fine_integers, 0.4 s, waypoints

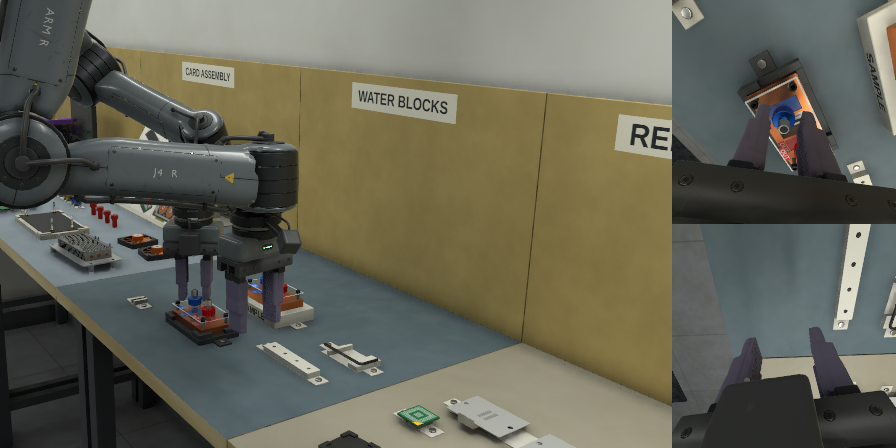R 245 -236 112, 0 0 -100, 99 14 0, 50. L 289 33 60, 0 -1 -100, 79 -61 0, 29. Base. Camera -278 -1084 505, 59 76 -25, 79 -61 3
24486,-23560,11235,20553,23740,0,5046,28914,3348,5972,28171,13768,-26,2923,0,0,0

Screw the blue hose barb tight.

24503,-23526,11236,20551,23739,-1,5046,28930,3302,5804,18566,25298,-109,2923,-6,15,-5
